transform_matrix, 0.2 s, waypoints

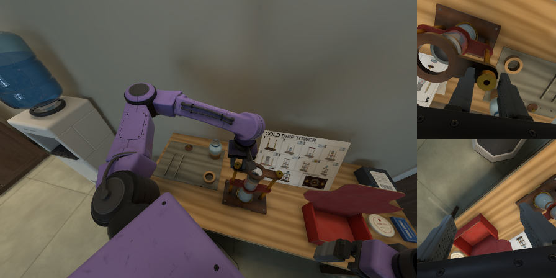R 281 -159 414, 0 0 -100, 0 100 0, 94. L 410 173 304, 0 0 -100, -60 80 0, 35. Base. Head 43 48. Camera 108 54 792, 49 46 -74, 68 -73 0
right matrix: -1.000 0.000 0.000 0.281 0.000 1.000 0.000 -0.159 0.000 0.000 -1.000 0.414; gripper: 0.094
left matrix: -0.799 -0.601 0.002 0.410 -0.601 0.799 -0.004 0.173 0.001 -0.005 -1.000 0.304; gripper: 0.035
base: 0.000 0.000 0.000
head: 0.751 0.836

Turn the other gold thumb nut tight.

right matrix: -1.000 0.001 0.000 0.281 0.001 1.000 0.001 -0.159 0.000 0.001 -1.000 0.415
left matrix: -0.861 -0.509 0.002 0.410 -0.509 0.861 -0.005 0.172 0.001 -0.005 -1.000 0.305
